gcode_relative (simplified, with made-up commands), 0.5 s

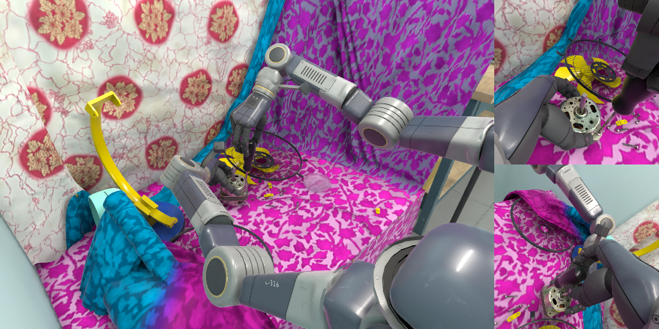R 630 -41 190, 1 14 -99, -16 98 13, 20, tips 15 30 124, 24 66 126, 6 63 124, -10 43 56, -22 42 51. L 675 -16 61, -28 -58 -76, -90 43 0, 68, tips 15 -6 125, 23 -88 125, 6 -89 126, -11 -43 56, -22 -42 51. Camera 73 441 675, 61 -52 -59, -66 -75 -2

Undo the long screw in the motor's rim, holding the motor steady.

T1 G91 G1 X-0.1 Y-0.7 Z-0.9 A0.0 B0.0 C0.0 S5.3
T1 M100 (thumb) -0.1 -3.3 0.7
T1 M100 (index) 0.4 3.4 2.1
T1 M100 (middle) 1.0 2.6 0.9
T2 G91 G1 X0.0 Y0.1 Z0.0 A0.0 B0.0 C0.0 S53.3
